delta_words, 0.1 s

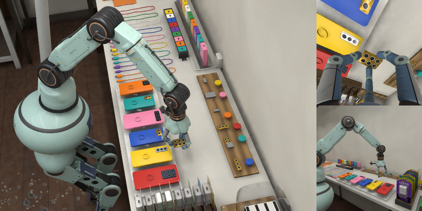R 3 1367 1127, 0 100 0, 98 0 17, 43, tips 0 -29 146, 25 14 146, -26 15 146. Base. Camera 1458, -4 72 70, 100 6 0

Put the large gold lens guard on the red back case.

R left 21 down 2 near 47 tipaway 0 close 15t500502499i495498499m505498499 B500500500
